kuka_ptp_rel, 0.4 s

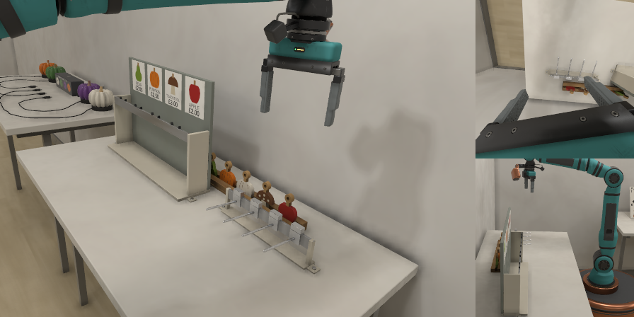R joints 27 -5 88 0 97 -27, 543 -240 1121, 0 0 -100, 0 100 0, 110. Camera -36 -448 1271, 81 45 -38, 50 -86 7

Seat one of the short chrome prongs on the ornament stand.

PTP_REL {A1 -0.51, A2 -0.60, A3 1.48, A4 0.48, A5 -2.31, A6 1.06}
GRIP(70.0)
